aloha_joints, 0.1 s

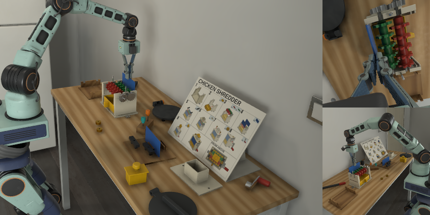R joints -41 41 -39 77 26 70 91, 582 172 181, 1 0 -100, -100 0 -1, 3. Torso joints 379. Base. Camera -181 -1383 827, 48 77 -43, 86 -50 7
[-0.718, 0.724, -0.682, 1.337, 0.453, 1.229, 1.585, 0.02, 0.379, 0.000, 0.000, 0.000]

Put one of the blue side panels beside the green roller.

[-0.717, 0.728, -0.679, 1.345, 0.456, 1.217, 1.583, 0.00, 0.379, 0.000, 0.000, 0.000]
